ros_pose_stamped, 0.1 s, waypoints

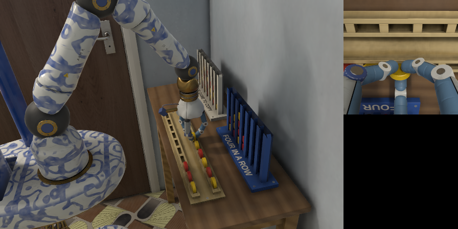R 466 82 796, 1 0 -100, 50 87 1, 9, tips 0 -13 144, 10 4 144, -13 7 145. Base. Camera 287 -728 1425, 12 83 -54, 98 -20 -9
pose: {position: {x: 0.4663, y: 0.0823, z: 0.7959}, orientation: {x: 0.258, y: 0.966, z: 0.001, w: 0.006}}
gripper: {position: 0.0094}
thumb: {thumb_x: 0.0000, thumb_y: -0.0127, thumb_z: 0.1443}
index: {index_x: 0.0101, index_y: 0.0039, index_z: 0.1437}
middle: {middle_x: -0.0126, middle_y: 0.0071, middle_z: 0.1452}
base: {forward: 0.0000, left: 0.0000, turn_left: 0.000}

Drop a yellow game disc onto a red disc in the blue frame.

pose: {position: {x: 0.4781, y: 0.0716, z: 0.8724}, orientation: {x: 0.257, y: 0.967, z: 0.001, w: 0.003}}
gripper: {position: 0.0000}
thumb: {thumb_x: 0.0000, thumb_y: -0.0106, thumb_z: 0.1430}
index: {index_x: 0.0056, index_y: 0.0037, index_z: 0.1419}
middle: {middle_x: -0.0046, middle_y: 0.0021, middle_z: 0.1412}
base: {forward: 0.0008, left: -0.0001, turn_left: 0.000}
